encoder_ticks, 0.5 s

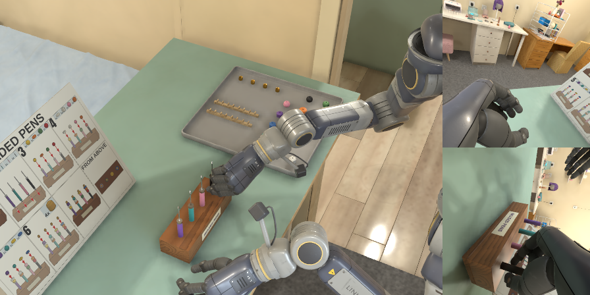R joints 71 33 -98 109 23 -41 -58, 525 -123 73, 79 -21 -57, 23 97 -3, 6, tips 16 31 124, 16 59 125, 7 45 63, -10 43 56, -22 41 51. L joints 56 11 -71 120 -22 -70 100, 526 191 160, 73 -37 -57, -45 -89 0, 25, tips 15 -27 124, 21 -66 125, 4 -67 125, -12 -67 122, -27 -69 109. Torso joints 627. Base. Camera 393 808 1111, 9 -71 -70, -99 -12 0
2858,2419,933,3293,2310,1580,1391,6,16,31,124,16,59,125,7,45,63,-10,43,56,-22,41,51,2683,2174,1243,3419,1794,1250,3183,25,15,-27,124,21,-66,125,4,-67,125,-12,-67,122,-27,-69,109,627,0,0,2048

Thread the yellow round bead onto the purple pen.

2899,2404,902,3352,2285,1537,1408,11,15,28,124,15,66,125,6,44,72,-10,39,64,-21,39,57,2684,2173,1242,3420,1794,1250,3182,25,15,-27,124,21,-67,125,4,-67,125,-12,-67,122,-27,-69,109,627,0,0,2048
